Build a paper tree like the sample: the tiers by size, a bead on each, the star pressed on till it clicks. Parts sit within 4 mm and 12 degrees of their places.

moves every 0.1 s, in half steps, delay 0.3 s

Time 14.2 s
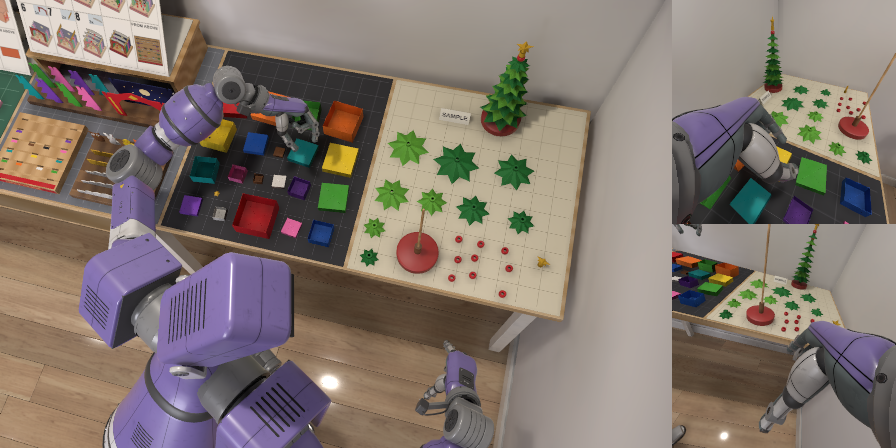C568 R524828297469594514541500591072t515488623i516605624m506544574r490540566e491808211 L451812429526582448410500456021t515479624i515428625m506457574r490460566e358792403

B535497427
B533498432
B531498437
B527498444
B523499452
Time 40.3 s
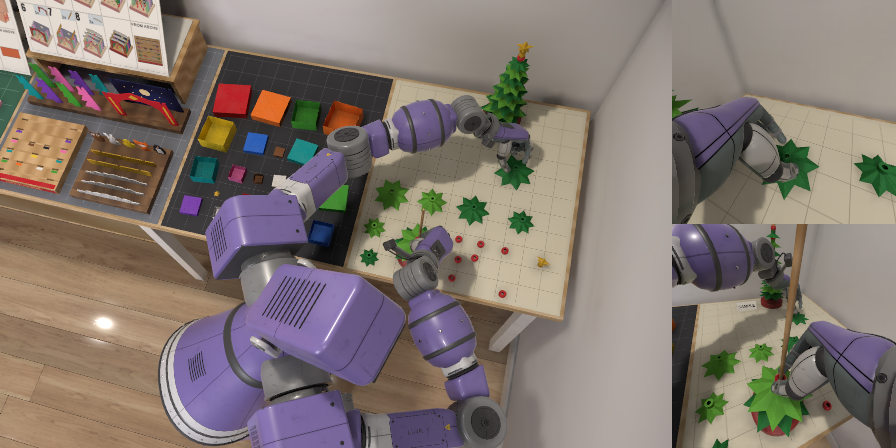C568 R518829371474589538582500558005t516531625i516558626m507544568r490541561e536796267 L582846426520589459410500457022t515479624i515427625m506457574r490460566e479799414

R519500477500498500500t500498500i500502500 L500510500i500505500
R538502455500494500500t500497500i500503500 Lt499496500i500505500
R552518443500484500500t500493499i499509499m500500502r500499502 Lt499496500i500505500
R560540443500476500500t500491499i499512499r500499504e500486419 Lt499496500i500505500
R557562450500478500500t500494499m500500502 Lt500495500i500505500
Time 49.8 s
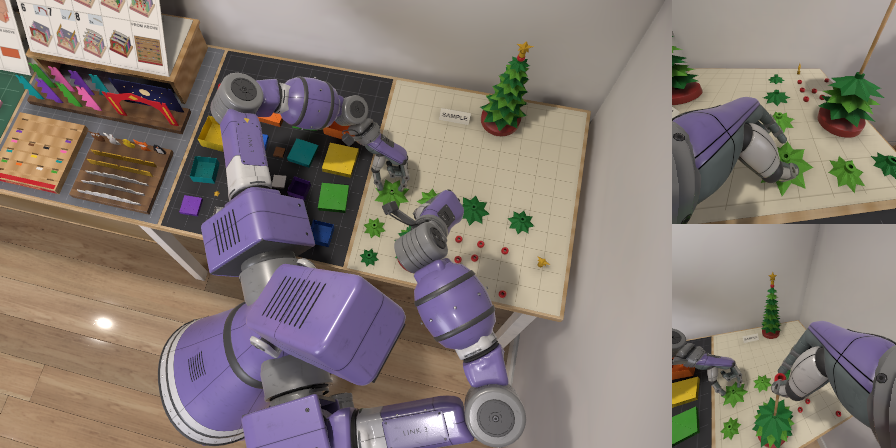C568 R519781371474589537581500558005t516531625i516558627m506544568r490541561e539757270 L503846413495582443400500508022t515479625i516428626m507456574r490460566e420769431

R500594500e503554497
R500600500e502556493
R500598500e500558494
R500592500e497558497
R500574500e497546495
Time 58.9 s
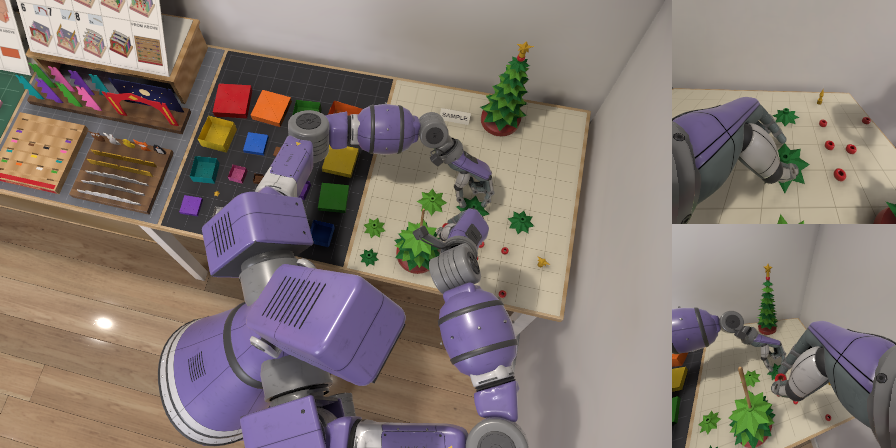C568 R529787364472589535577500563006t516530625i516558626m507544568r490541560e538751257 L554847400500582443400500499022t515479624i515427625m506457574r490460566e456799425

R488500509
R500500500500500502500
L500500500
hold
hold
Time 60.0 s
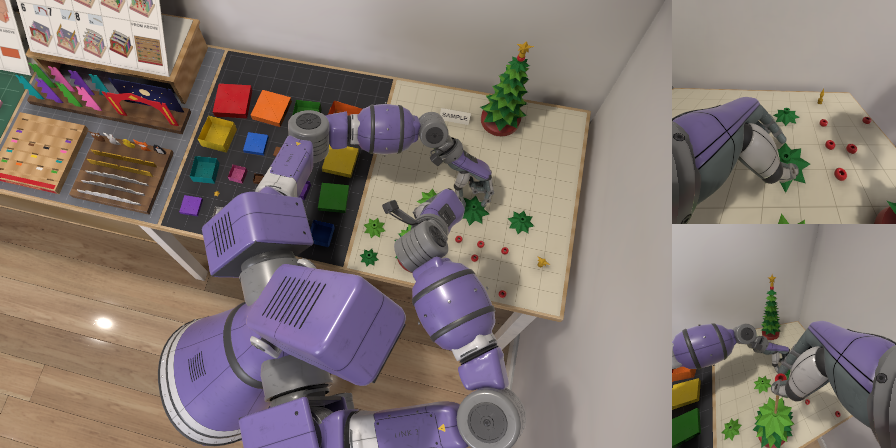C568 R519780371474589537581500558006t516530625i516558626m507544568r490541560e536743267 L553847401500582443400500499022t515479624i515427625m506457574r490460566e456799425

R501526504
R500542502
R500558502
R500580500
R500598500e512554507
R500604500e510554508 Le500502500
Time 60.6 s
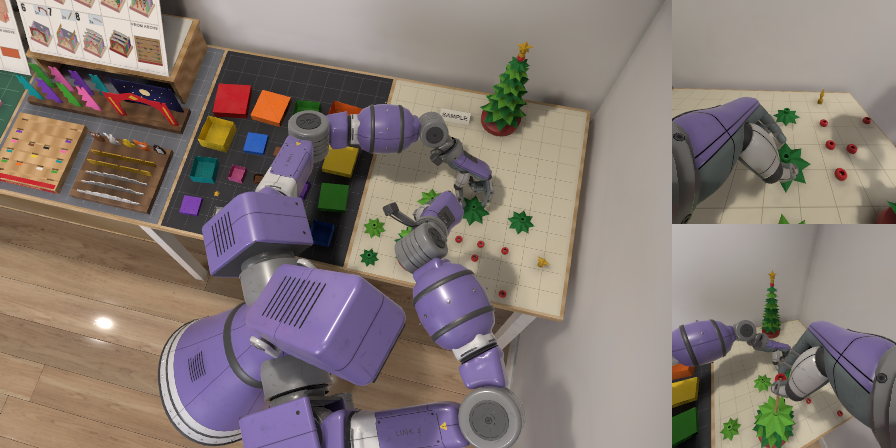C568 R519785371473589537581500558006t516530625i516558626m507544568r490541560e537746267 L554847401500582443400500499022t515479624i515427625m506457574r490460566e456799425

R498602500e510558506
R498580500e506552507
R500558500e502538508
R500528500e502518500
hold
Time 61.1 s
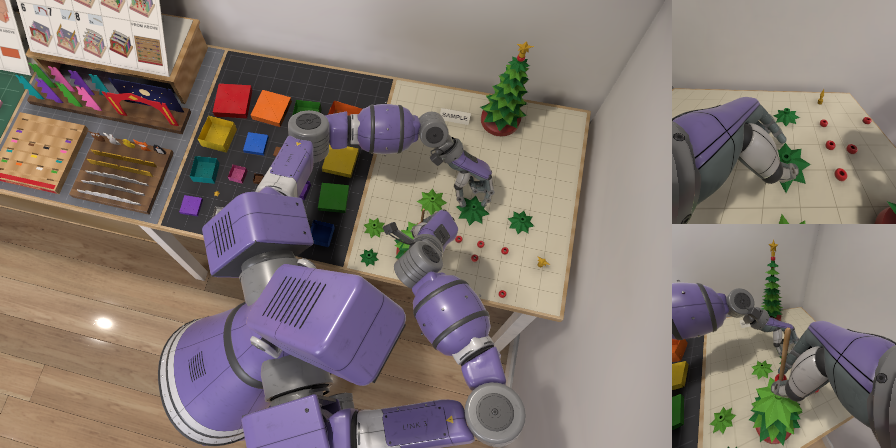C568 R519807371473589537581500558006t516530625i516558626m507544568r490541560e540760269 L554846401500582443400500499022t515479624i515427625m506457574r490460566e456800425

hold
Rt500505499i501496499 L502510500t500497500i500503500
R502500500t500502500i500498500 L506518499t500495500i500505500
Rt500499500i500501500 L506520499t500495500i500505500
R505500497500498500500t500499500i500501500 L502518501t500496500i500505500
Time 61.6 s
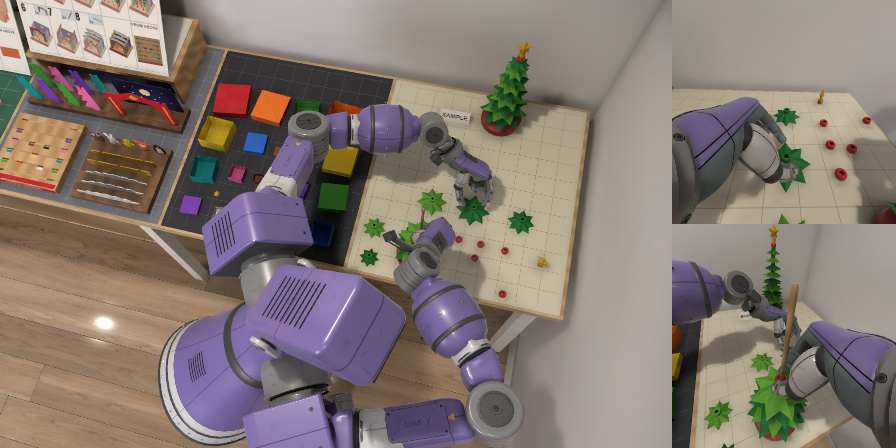C568 R518817371473589537581500558006t516530625i516558626m507544568r490541560e540765270 L554847401500582443400500499022t515479624i515427625m506457574r490460566e456799425

R526500481500496500500t500498500i500502500 Lt500496500i500505500
R553502464500494500500t500497500i499503500 L500504500t500496500i500505500
R578520466500488500500t500495499i499507499m500500501r500500501 Lt500496500i500505500
R590542479500480500500t500491499i499512499m500499503r500499503e500508461 Lt500496500i501506500
R596558494500474500500i500511499m500499504r500499504e500506484 Lt500496500i501506500
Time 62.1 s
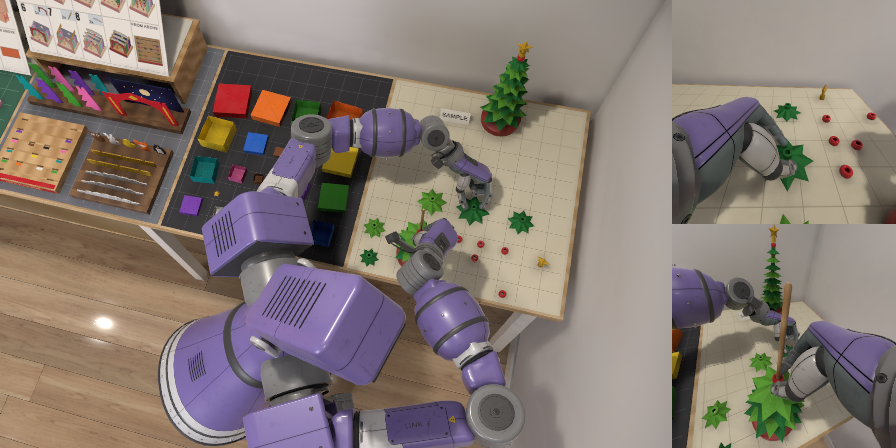C568 R521817370473589537581500559008t516528625i516559627m507544568r490541560e540765267 L554851401500582443400500499013t515473624i515434626m506457574r490460566e457802423

R592562503500474500500t500497500r500499504e501514510 Lt500496500i501506500
R587560511500476500500m500500502r500500503e501530527 Lt500496500i501506500
R586562515500478498500m499500502 L500498498t500497499i500504499
R589562518501482498500 L495470497t501493498i501508497m500500498r500500498
R585564519501486498500 L488438495t501488496i501511495m500500497r500500497
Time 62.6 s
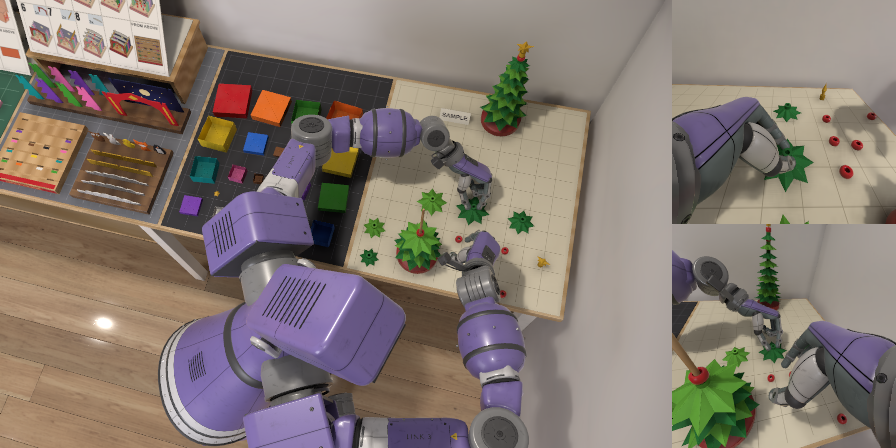C568 R544829365466589531568501573023t516520624i515572625m507543572r490540564e541767259 L554851401501582443400500499004t515468625i516441626m506457574r490460566e457802423

R576562516 L483414490m500500497
R565554512 L480400485t501487496i502512496m500500497r500500497
R539534508 L475394482m500500497r500500497e477448522
R514512505 L475396482m500500497
L472398480498502500500m500500497r500500497
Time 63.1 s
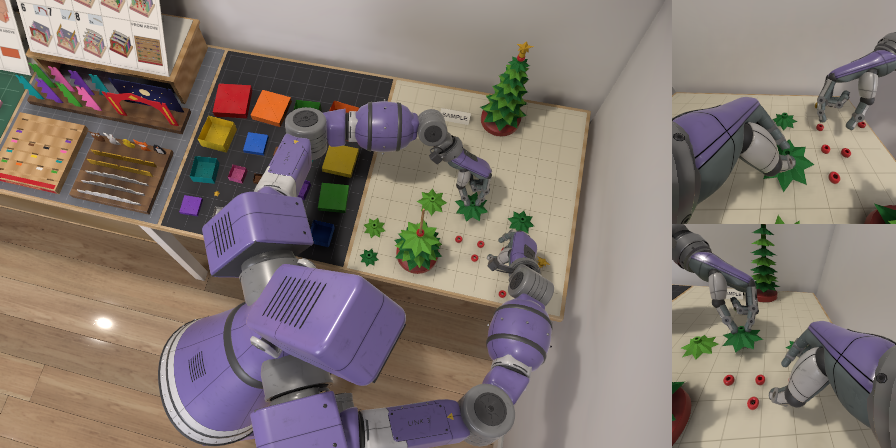C568 R567845369462589526557500582022t516521624i515573625m506543574r490541566e538787272 L552840399501582443400500499002t515467624i516443625m506456572r490460563e454797426

R500498500500500500500 L474400480498506500500
L472400480500508500500m500500497r500499497
L472400478500510500500
L469402475498510500500
L466404474498508500500m500500497r500499499
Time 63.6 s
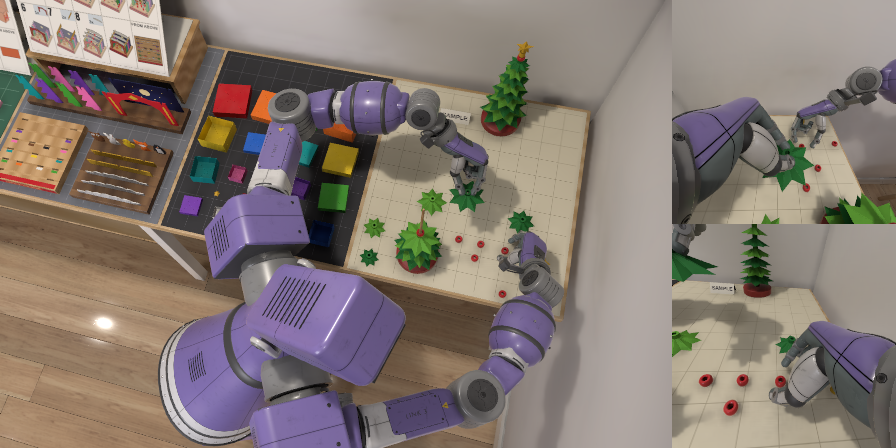C568 R572850370463589526557500582022t516521624i515573625m506543574r490541566e536791278 L545812394500582443400500501002t515467624i516443626m506456567r490460559e448785430

L462406471
L454412466e493468504
L443432455t502488497m500499499r500499499e474468505
L432456445
L434486445
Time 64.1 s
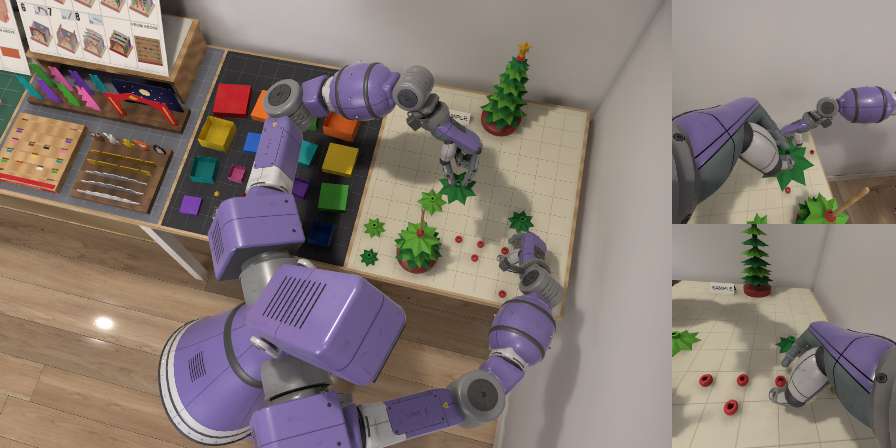C568 R572850371462589526557500582022t516521624i515573625m506543574r490541566e536791278 L536785387496582443400500507002t515467624i516443626m506456564r490458557e448778432

L442510451
L465514470
L489506488
hold
hold
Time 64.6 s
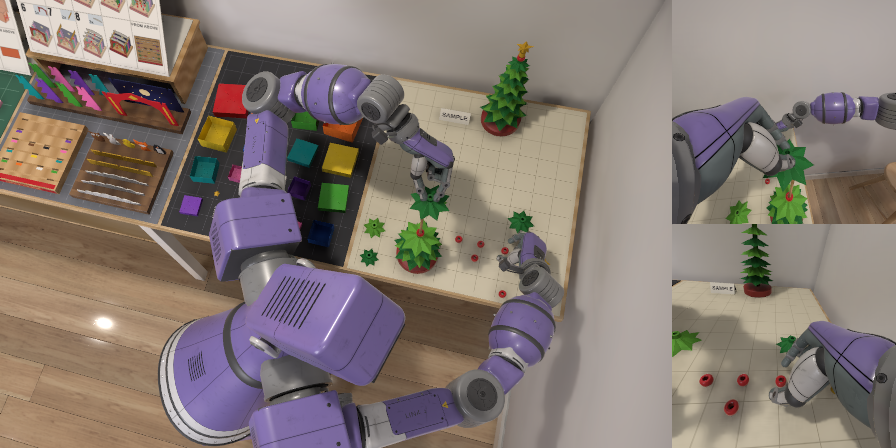C568 R572850371462589526557500582022t516521624i515573625m506543574r490541566e536791278 L520776374496582443400500507003t515466625i516443626m506455563r490457556e437771432

L500516502
L499530502
L500532500
L500530500
L500542500
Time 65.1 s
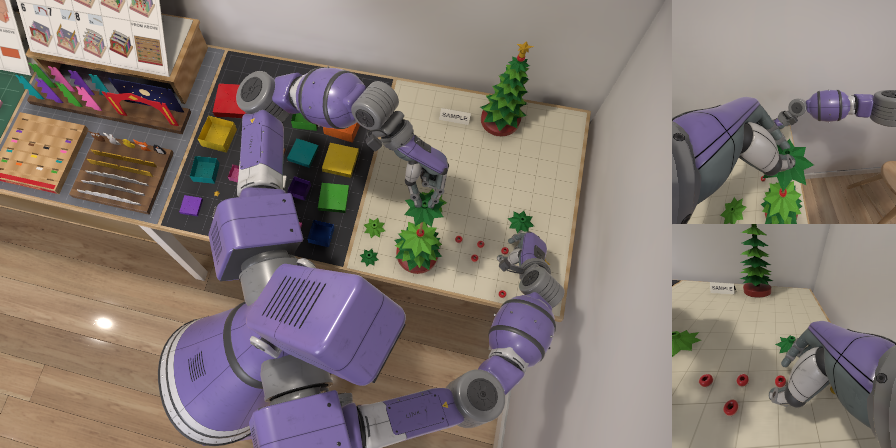C568 R572850371463589526557500582022t516521624i515573625m506543574r490541566e536791278 L518778372496582443400500508003t515466625i516443626m506455563r490457556e435771432

L500558500
L500576500
L500588500
L500588500
L500584500
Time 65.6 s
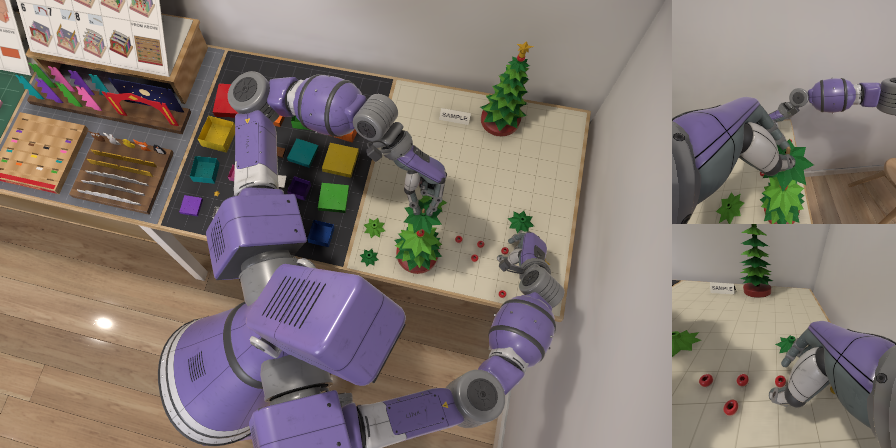C568 R572850371463589526557500582022t516521624i515573625m506543574r490541566e536791278 L518788373496582443400500508003t515466625i516443626m506455563r490457556e430771432

L500566500
L500546500
L500524500
hold
hold
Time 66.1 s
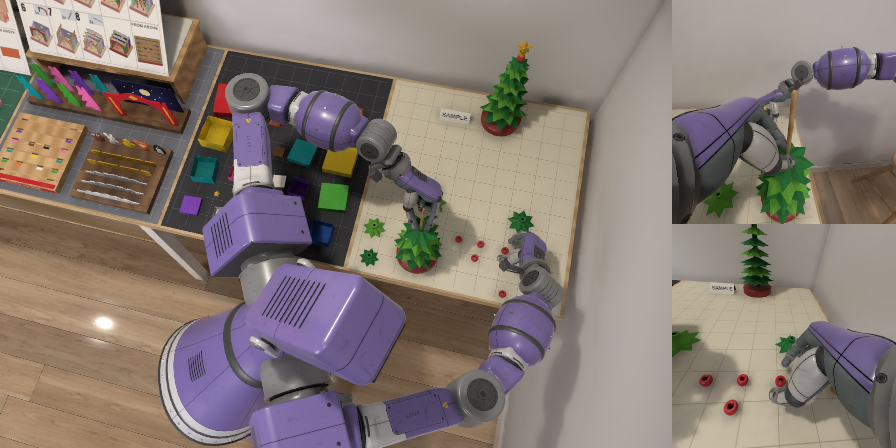C568 R572850371463589526557500582022t516521624i515573625m506543574r490541566e536791278 L518811372496582442400500508003t515466625i516443626m506455563r490457556e427772432

hold
hold
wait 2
R503510503t500504500i500497500 Lt502491497i501508497
R504518507t500505500i500496500 Lt500497499i500502499
R503522505t499505500i499496500 Lt500501500i500499500
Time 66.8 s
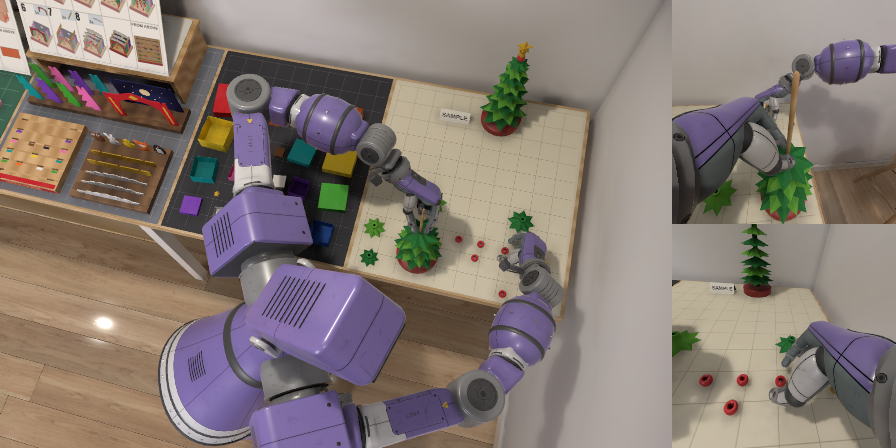C568 R572850371463589526557500582022t516521624i515573625m506543574r490541566e536791278 L518815372496582443400500508003t515466625i516443626m506455563r490457556e427772432

R502520501t499505500i499495500 L500500506t500502500i500499500
R500512500t500504500i500495500 L505498534500506500500t500502500i500499500
Rt500504500i500495500 L513500565500512500500t500502500i500498500
Rt500505500i501494500 L519520582500522500500t500505500i499493500m500500502r500501502
Ri500495500 L522546585500530500500t500510500i499488500m500503504r500502506
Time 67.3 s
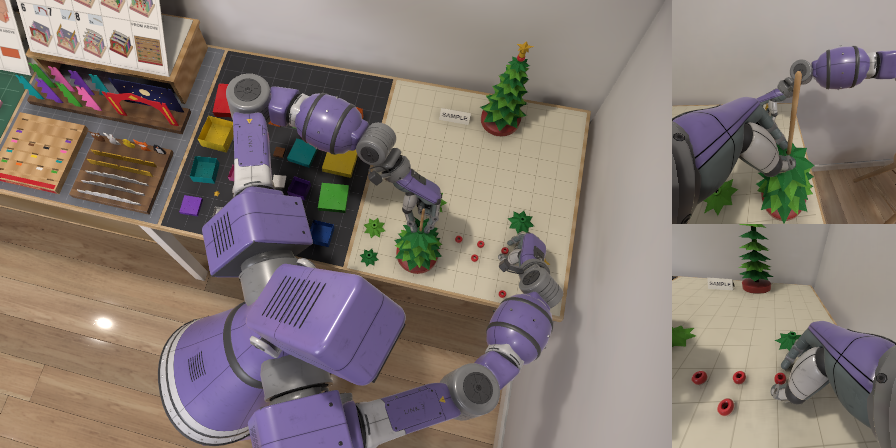C568 R572854372462589526557500582014t515527625i515568625m506543574r490541566e534794281 L518814374495582443400500508006t515468625i516441626m506455563r490457556e427772432

Rt499505500i500494500 L525568580500530500500i499489500m500500505r500503507
Rt499505500i500494500 L526580570502524500500m500502506r500502506e553550497
Rt499502500i500497500 L524590562502514500500m500500506r500500505e548546494
R500498500t500506498i501495498m500500499r500500499 L523588556m500500503r500500503e541542492
R492472500500502500500m500500497r500500497 L519586549m500500502
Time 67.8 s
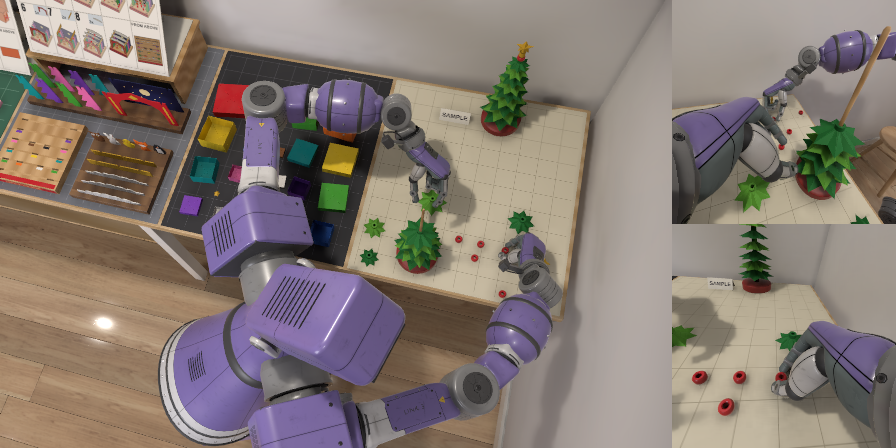C568 R572854372462589526557500582006t516531625i515561626m506543574r490541566e534794281 L523825395483581444405500530020t515478625i515429626m507456567r490460562e434779432

R481438499500504500500t500509498i501493498e522448457 L516572537m500500502
R468414496500510500500m500500497r500500497e530420447 L509542520
R457406494500516500500 L504514507m500500502
R451406496500518500500t500507498m500500497r500501498 Lm500499502
R450404496500520502500
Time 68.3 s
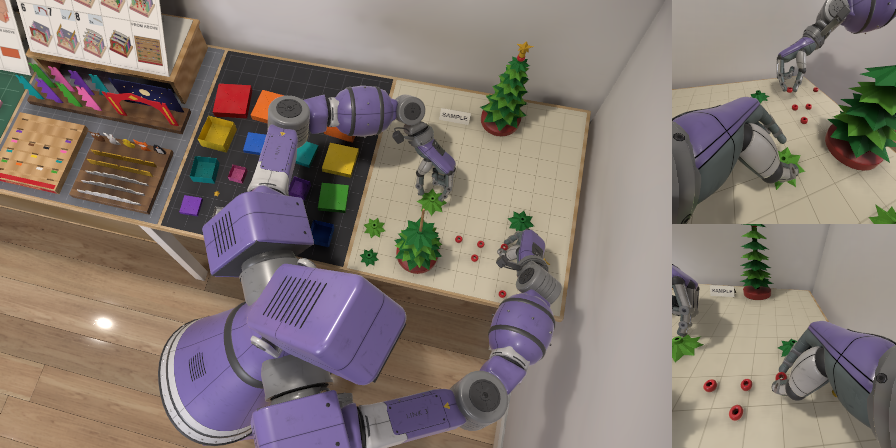C568 R570845372463589527559500581004t516532625i516560626m506543571r490541563e537789277 L528846407481581445406500534022t515479625i515428626m507457572r490460566e445791429

R447404495500522502500
R445408495499522502500e489400482 Le500498500
R443408496499520502500e484408486
R446410497500518502500e482424486
R446408497500514502500e480432487
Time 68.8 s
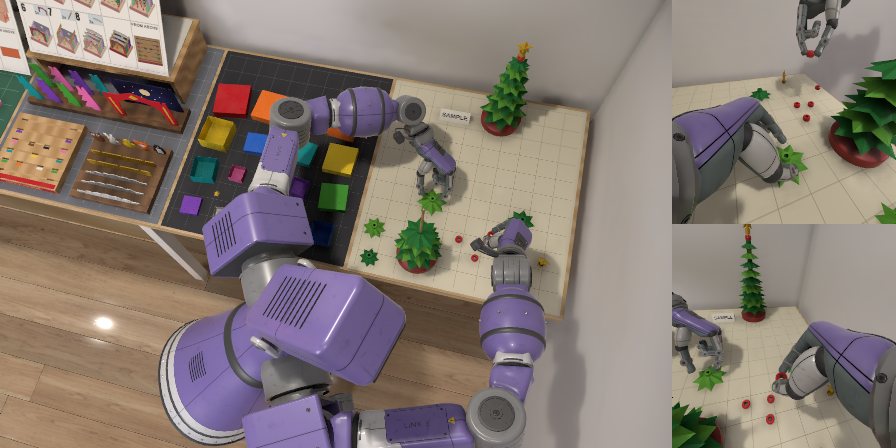C568 R557819370470589533573499568004t515532625i515560626m506544568r490542561e540762266 L528847408481582446406500533022t515479625i515428626m507456574r490460566e446792429

R444408498500510502500e478436493
R442414498e476440494
R436414500
R430422501498500500500
R422434503e481466507
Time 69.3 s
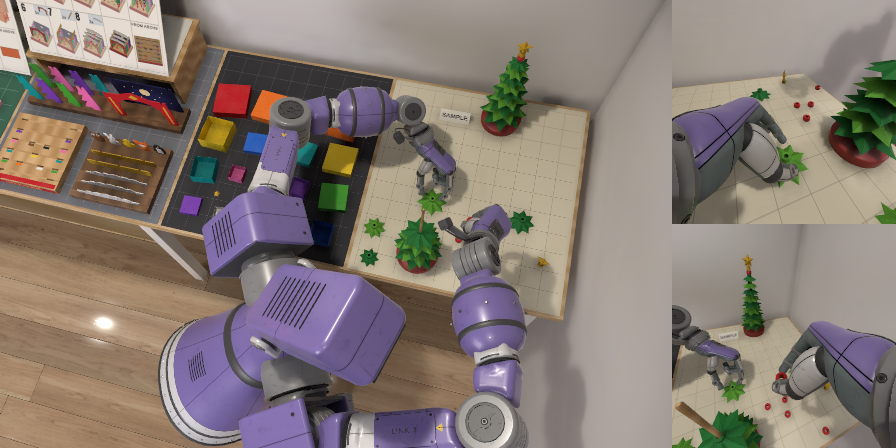C568 R542795369474589538581499558004t515532625i515560626m506544568r490542561e535741263 L528847408481582446406500533022t515479625i515428626m507456574r490460566e446792429

R421466508e491486515
R428494510
R456504507
hold
hold
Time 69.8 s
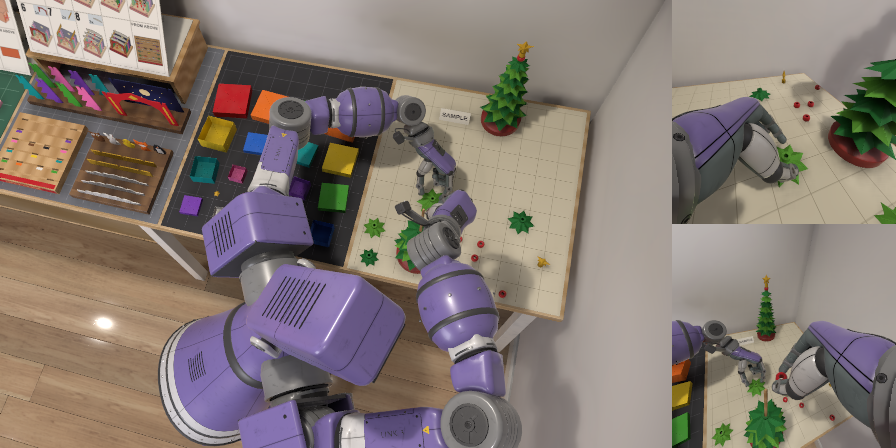C568 R524779370474589537582500558004t515532625i515560626m506544568r490542561e530730263 L528847408481582446406500533022t515479625i515428626m507456574r490460566e446792429

hold
hold
R497500503
R495502503
R497510503
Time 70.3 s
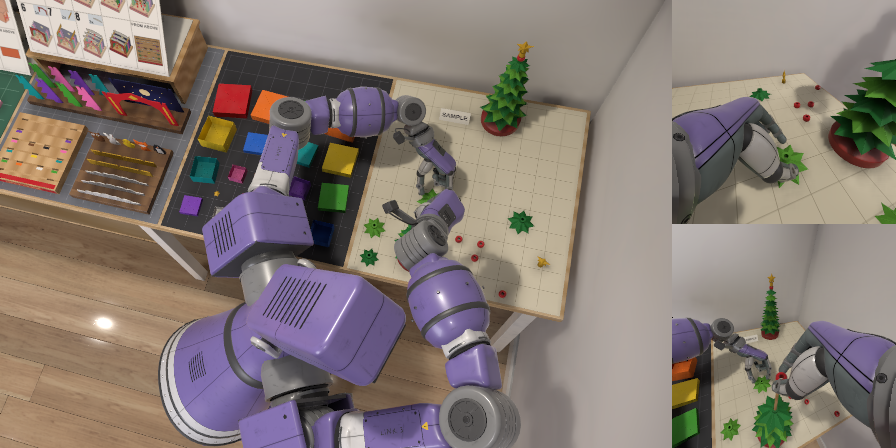C568 R519780371474589537582500558004t515532625i515560626m506544568r490542561e529729265 L529847408481582446406500533022t515479625i515428626m507456574r490460566e446792429

R498522500
R500532500
R500544500
R500566500e513526511
R500586500e519538516
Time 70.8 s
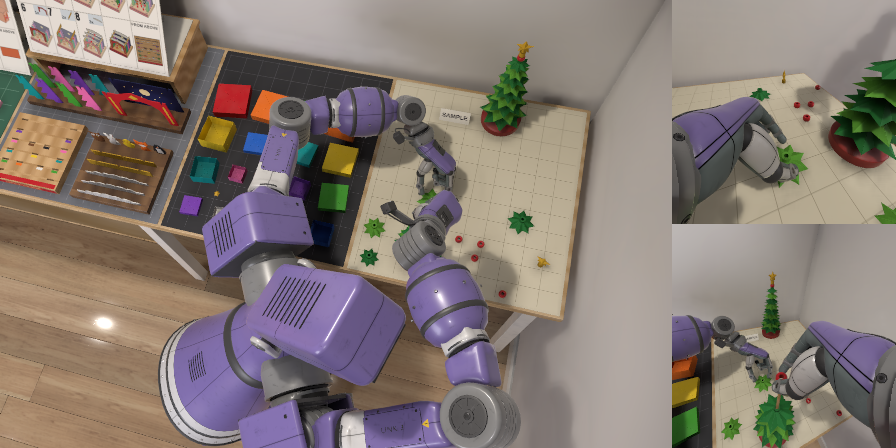C568 R518783371474589537582500558004t515532625i515560626m506544568r490542561e530730266 L528847408481582446406500533022t515479625i515428626m507456574r490460566e446792429

R500588500e521548517
R500582500e519550518
R500566500t502507498e516544513
R500548500e511534510
R500526498e507520502
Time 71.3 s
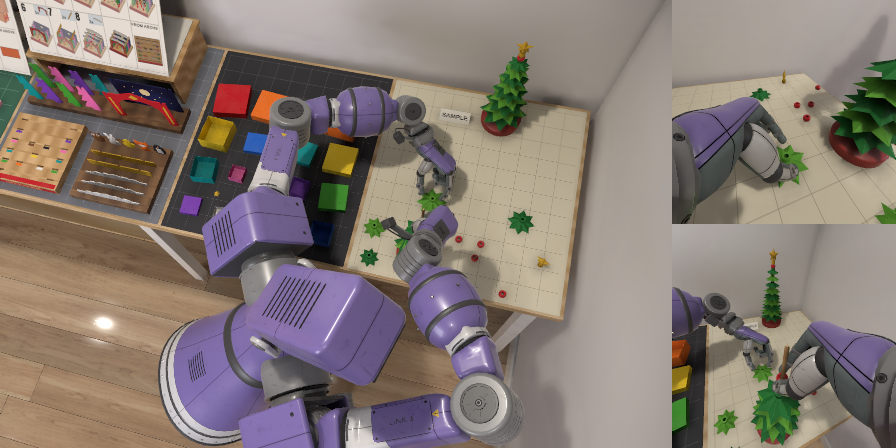C568 R518803371474589537581500558004t515532625i515560626m506544568r490542561e534739270 L528847408481582446406500533022t515479625i515428626m507456574r490460566e446792429

Re503506497
hold
hold
Rt500503499i501496499 L504508499t500494500i500507500
R500500502500498500500t500499500i500499500 L505518497
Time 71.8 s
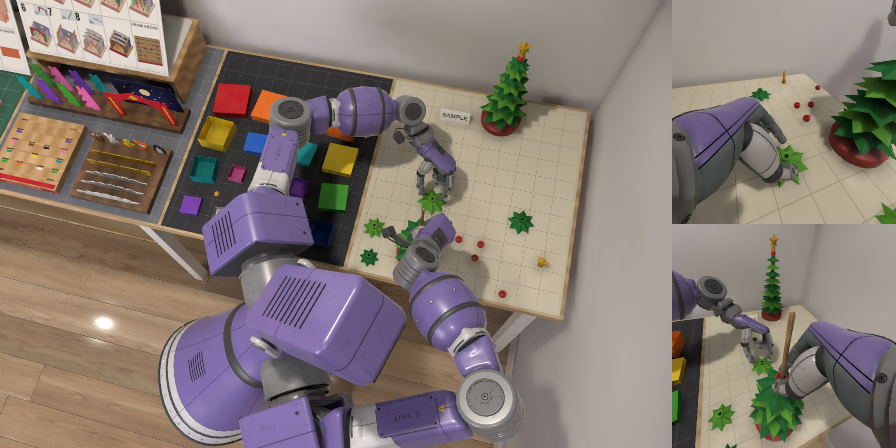C568 R518811371474589537582500558004t517533625i515560626m506544568r490542561e536746272 L528847408481582446406500533022t515479625i515428626m507456574r490460566e446792429

Ri500501500 L505522497i500507500
R503500497t500499500i499502500 L502518500t500495500i501507500
R521496478500502500500t500498500i499503500 L500510500t500495500i501507500
R541496459t500497500i499503500e503494448 Lt500495500i501507500
R558514454t500492500i500509500m500500502r500499502e505506441 Lt500495500i501507500
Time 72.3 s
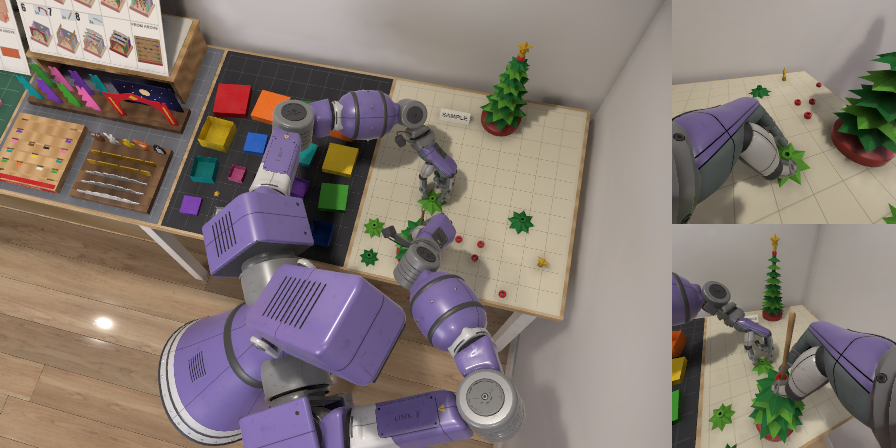C568 R518811371473589537581500559006t516531625i516560626m506544568r490542561e536746272 L529850407481582446406500533014t515474625i515434626m507456574r490460566e447794428

R569538462t499491499i500510499m500499503r500499504e508526452 Lt500495500i501507500
R572562475500506500500t499494499m500499504r500499504e511542472 Lt500498500i500504499
R566572491500514500500t499497500m500500502r500500503 Lt500494498i501507497m500500499
R557582504500522500500m500500502 Lt501489496i502511495m500500497r500500497
R549584512500528500500m500501502r500500501 L500496500t501487495i502512495
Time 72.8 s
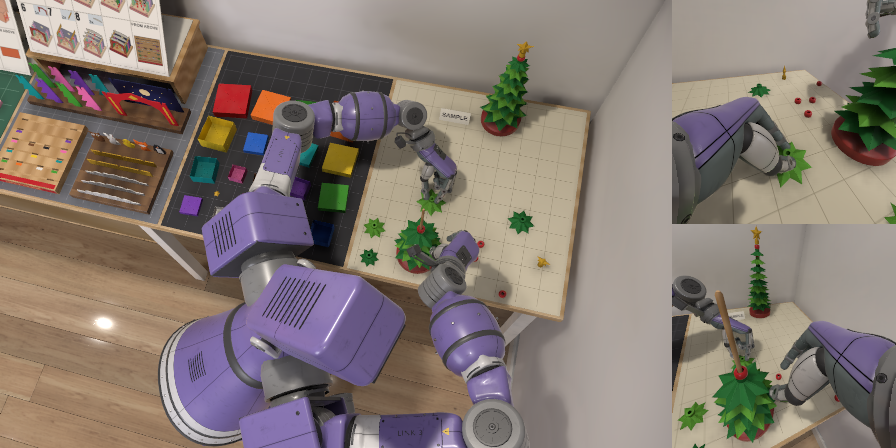C568 R532816362474589537582500557019t516523624i515570626m506543571r490541563e538749260 L529851407481582446406500533004t515468625i516442627m507456575r490460566e447794428

R546586517500528500500e507574533 L500468498t501488496m500500497r500500497
R544586520500524498500e501568537 L499436496t501487497i502512496m500500497r500500497
R539576515500516498500e499558527 L496416491t501488497m500500497
R532564512e497548519 L495402487m500500497r500500497
R518536508e497526513 L494400483
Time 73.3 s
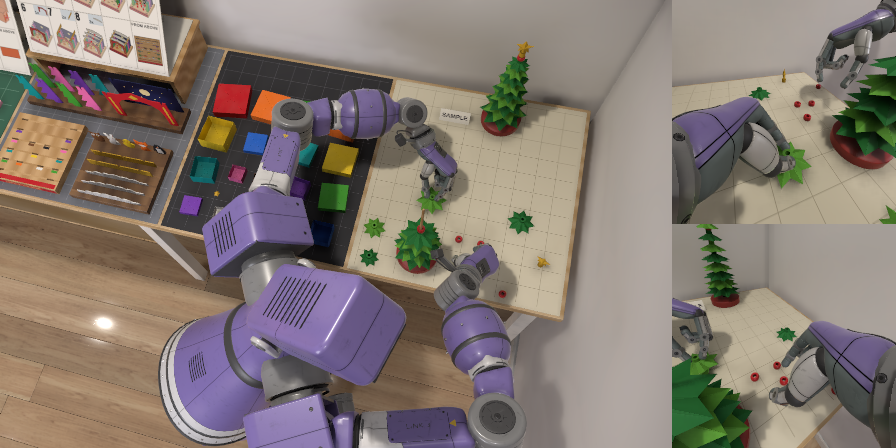C568 R547839364482589542592501539022t515521625i515573625m506543574r490540566e541767264 L529847407481582446406500533003t515468624i516444626m507456571r490460562e447793429

L496396483m500500497r500499497
L493398479
L492400477500498500500
L490400476500490500500m500500497r500499498
L489402474498484500500
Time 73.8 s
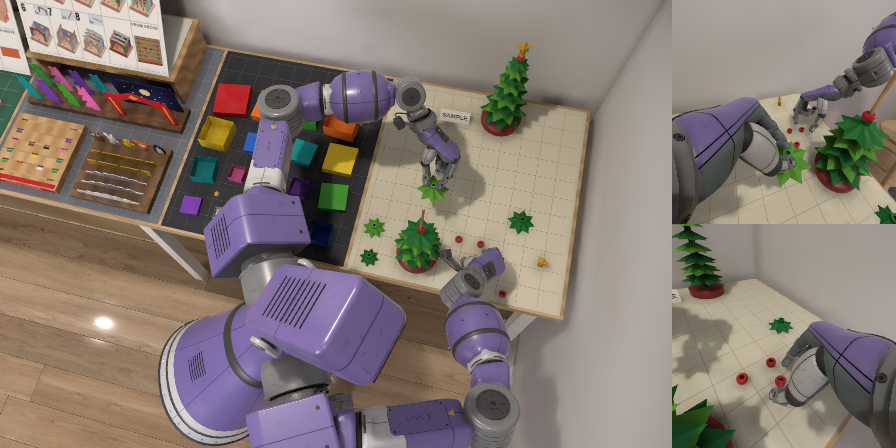C568 R552850366484589542594500535022t515521625i515573625m506544574r490540566e540776269 L528823404481582446406500533002t515467624i517443626m507456567r490460559e442783431

L489404472498480500500
L488402468498476500500t502488496m500499499r500498499
L486406462498476500500
L482410455500480500500
L480434439500488500500
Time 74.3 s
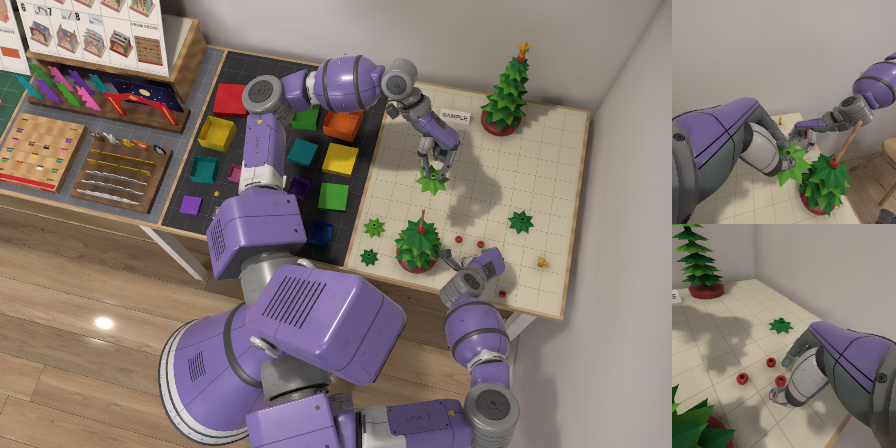C568 R552850366484589542594500535022t515521625i515573625m506544574r490540566e540776269 L525793396488582444402500521003t515467624i517443626m507456564r490458556e437775432

L476456423
L478486423
L481510435498500500500e496494501
L488514460
hold
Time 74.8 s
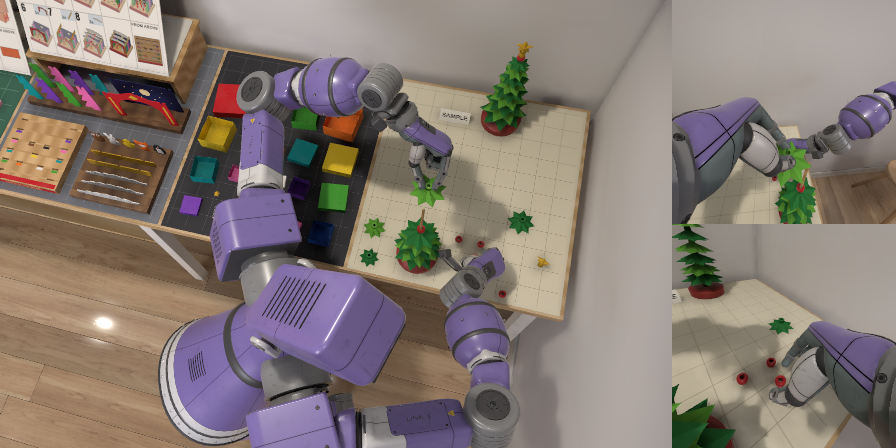C568 R552850366484589542594500535022t515521625i515573625m506544574r490540566e540776269 L520775380496582444400500508003t516467624i517443626m507455563r490456555e435771432

hold
hold
hold
L500516500
L502530500
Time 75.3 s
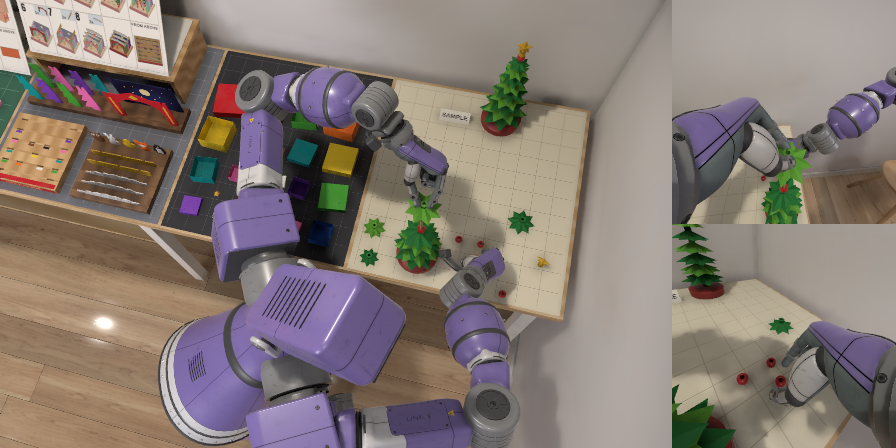C568 R552850367484589542594500535022t515521625i515573625m506544574r490540566e540776269 L518777372496582443400500508003t516467624i517443626m507455563r490456555e435770432

L500534500
L500536500
L500552500
L500572500
L500586500
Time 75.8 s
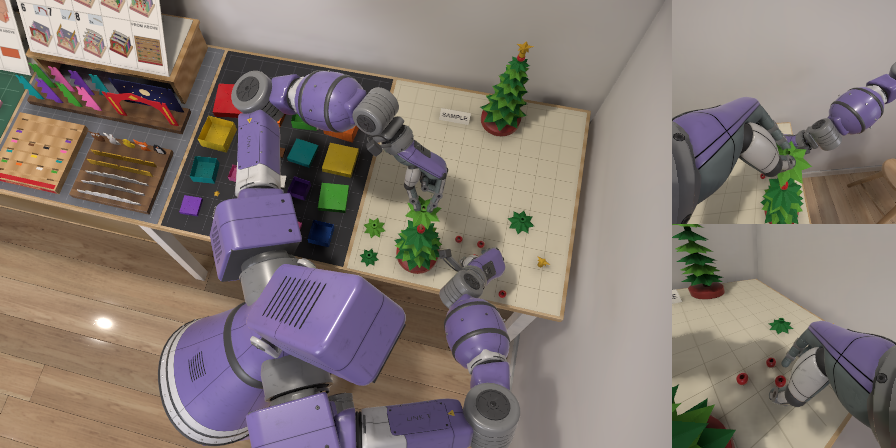C568 R552850366484589542594500535022t515521625i515573625m506544574r490540566e540776269 L518783372495582443400500508003t516467624i517443626m507455563r490456555e433770432

L500588500
L500574500
L500552500
L500526500
L498510500
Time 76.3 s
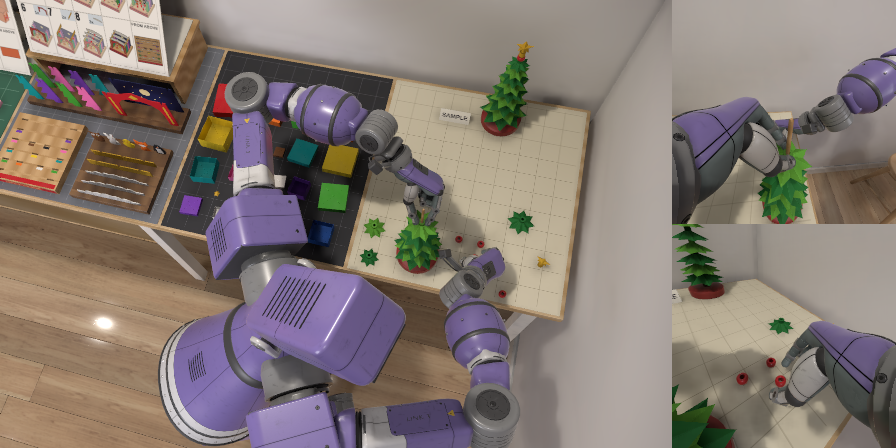C568 R552850366484589542594500535022t515521625i515573625m506544574r490540566e540776269 L518804372495582443400500508003t516467624i517443626m507455563r490456555e428771432

hold
L500500500
hold
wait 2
L501498498
hold
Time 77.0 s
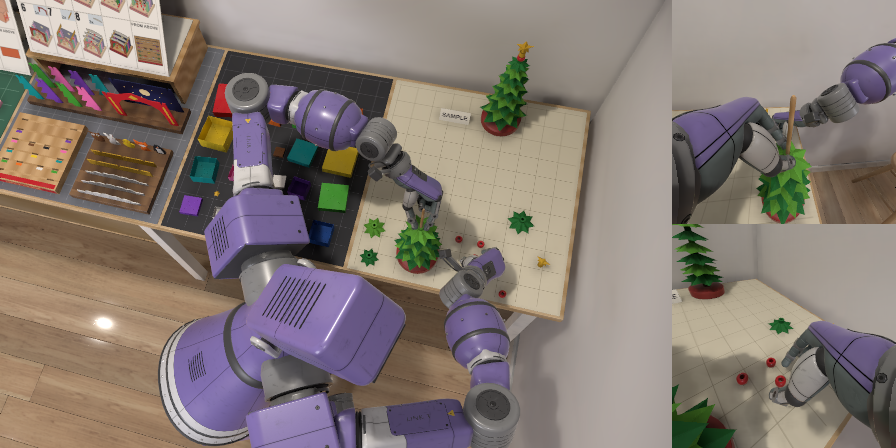C568 R552850366484589542594500535022t515521625i515573625m506544574r490540566e540776269 L518809372495582443400500508003t516467624i517443626m507455563r490456555e427772432

Lt503488497
L500500500
hold
R502506500t500506500i500496500 Lt501494498i500506498
R506514500 L500500500500498500500t499500500i500501500
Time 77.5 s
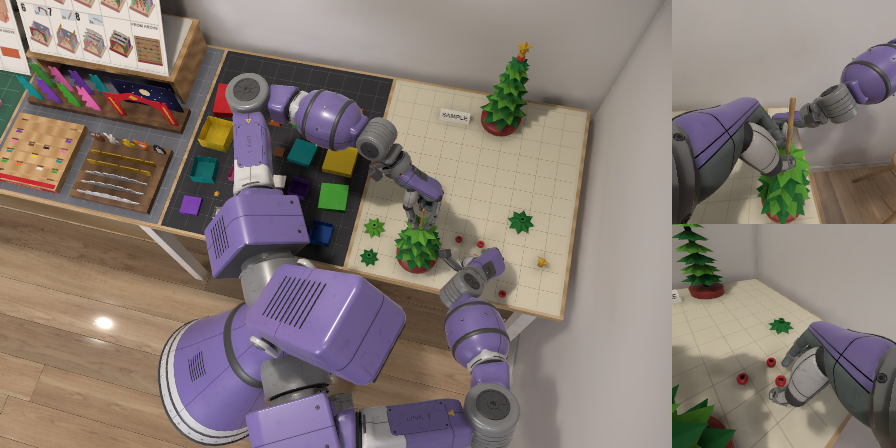C568 R552850367484589542594500535022t515521625i515573625m506544574r490540566e540776269 L518808372496582443400500508003t516467624i517444626m507455563r490456555e427772432

R507520502t500506500i500496500 Lt499501500i500499500
R507520502t500505500i500496500 Lt499501500i500498500
R502516501t500505500i500496500 L506498515t500502500i500498500
Rt500505500i500496500 L517490541500502500500t500503500i500497500
Rt500505500i500496500 L537496557t500508499i499490499m500502503r500502504
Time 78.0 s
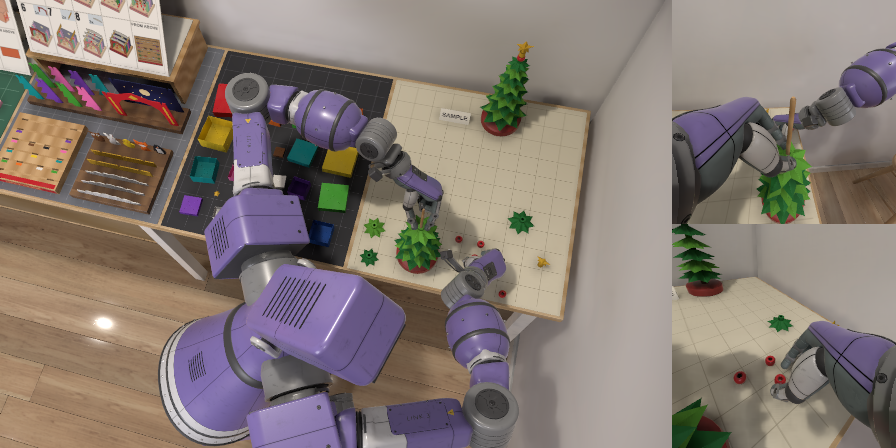C568 R553853367484589542594500535014t515527625i515569625m506544574r490540566e540778269 L518808372496582443400500507006t515469625i517442626m507455563r490456555e427772432

Rt499505499i500496500 L562514558t500511499i499487499m500502505r500501505
Rt499506499i500496500 L580534548500496500500t500507500m500501508r500501505e566536502
Ri500495500 L587546533500488500500t500503500r500501506e567538497
Rt499502499i500498499 L586552521502480500500m499499506
Rt500503499i500496499m500500498r500500498 L584558514502474500500t500499500r500501504
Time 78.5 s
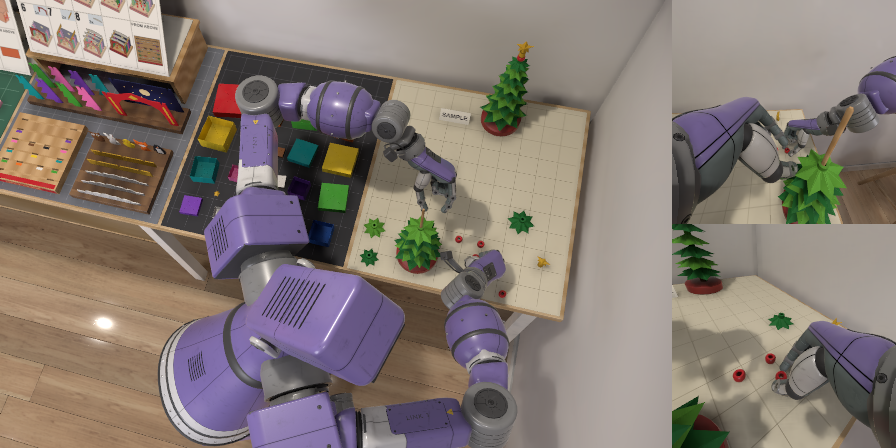C568 R553854367484589542594500535006t516532625i516564625m506544574r490540566e540780270 L526809383495582443400500508016t515476624i516433625m507457566r490458558e432775432

R497484497t500505499i500494499m500500497r500500497 L583560510502468500500r500501503
R490452494e505462488 L582558506500464500500m500500501
R484418494i501495499m500500497r500500497e506440484 L583560503500464498500
R475404492e503430481 L582560504501464498500
R471396491e499428482 L581562502502464500500
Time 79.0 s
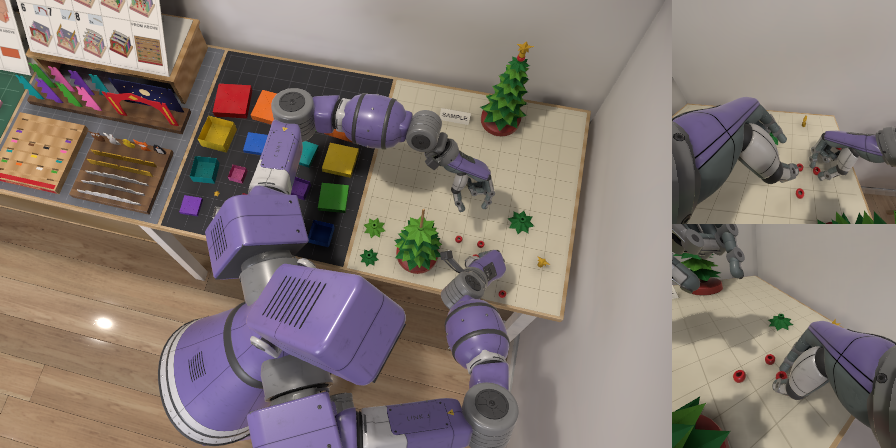C568 R553851366484589542594500534004t515534624i515562626m506544572r490540564e540779269 L552824389507582443401499486022t515479624i516427625m506456574r490460566e449785430

R469398491e496428483 L579560502502466500500
R467398492e492424484 L575558503501472498500
R467398492e487422483 L567550505501478498500
R464396495500498500500e484428486 L549538504501486498500
R460400498500496500500e481432488 L521520501
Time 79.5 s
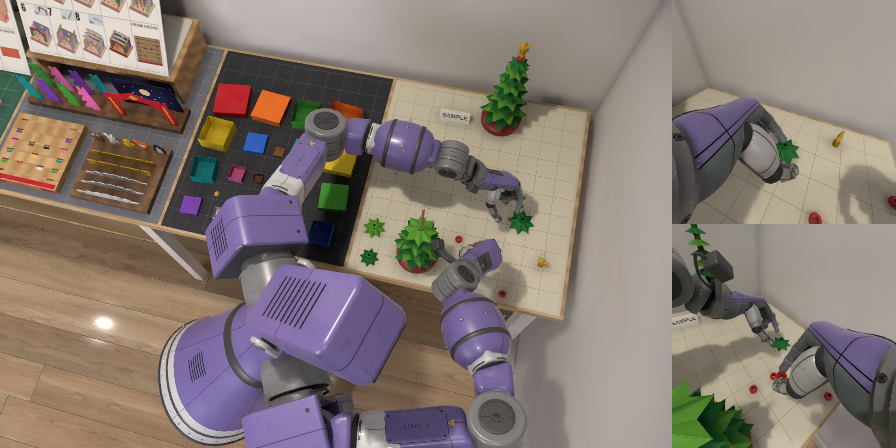C568 R546825364485589543594500534004t515534625i516562626m506544570r490540561e540761264 L574841390524582448410499457022t515479624i516427625m506456574r490460566e465796423

R461400500500488500500e478434485
R457400503500476502500t502505498m500500499r500501499 L500500500500498500500
R453404510500468502500
R445408518500468500500
R441430528500476500500
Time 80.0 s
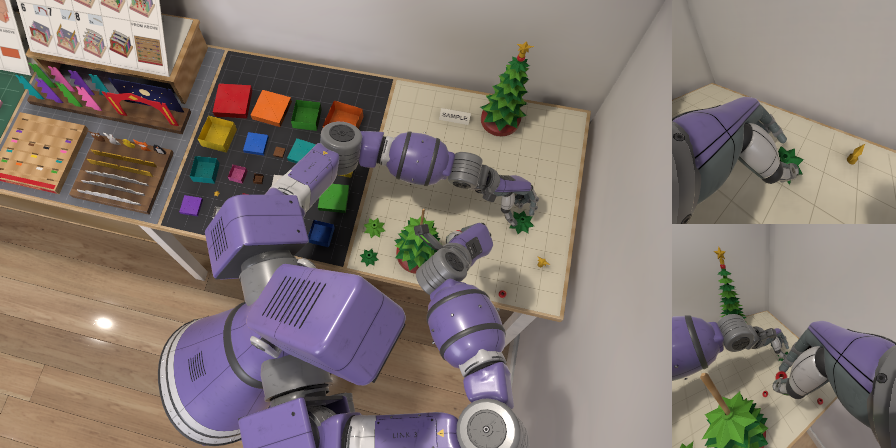C568 R535797363482589542592499540004t515534625i516562626m506544570r490540561e536742260 L582847391529582450413500450022t515479624i516427625m506456574r490460566e474800417

R438462539e484470541
R455488534e486478543
R478498518e493490522
hold
hold
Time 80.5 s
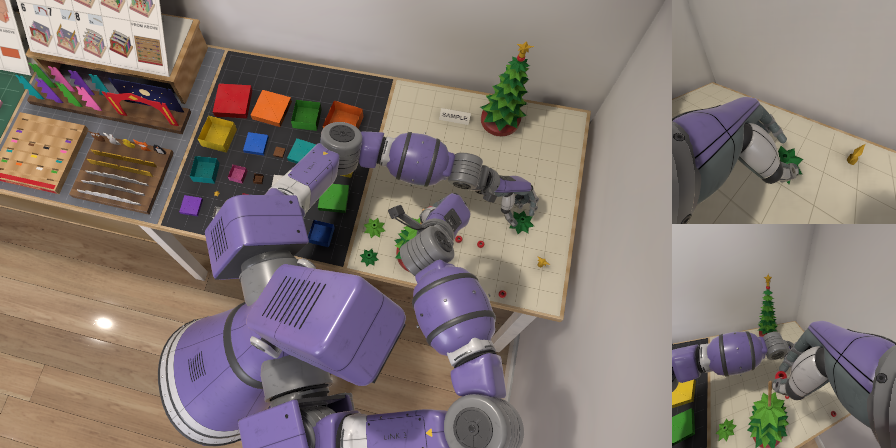C568 R520780370474589537582499558004t516534624i516562626m506544569r490541560e531732263 L582847391529582451414500450022t515479624i516427625m506456574r490460566e474801417

hold
R498500500
R498502499
R498512499
R500526498
R500542500
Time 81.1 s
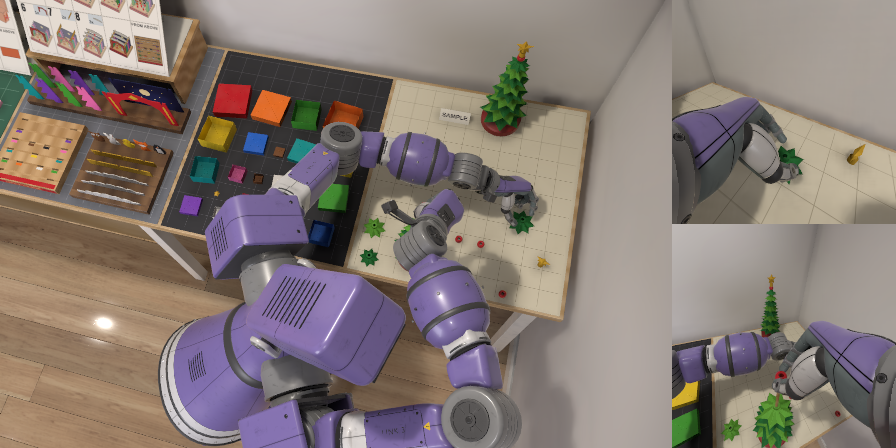C568 R518780371474589538582500557004t516534624i516562626m506544569r490541560e530730265 L582847391529582451414500450022t515479624i516427625m506456574r490460566e474801417

R500556500
R500574500e516534513
R500588500e517542518
R500580500e516540514
R500556500
